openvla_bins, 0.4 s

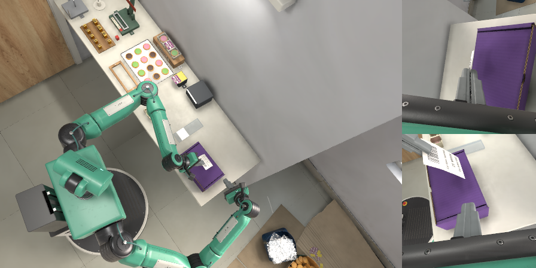R 125 238 1614, -46 -48 75, 87 -41 27, 0. L 1 144 1604, 63 9 77, -66 58 47, 0. Base. Camera 1762, 15 -28 -95

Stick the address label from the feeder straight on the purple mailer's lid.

128 128 128 128 128 128 0 129 128 133 128 128 127 0 128 128 128
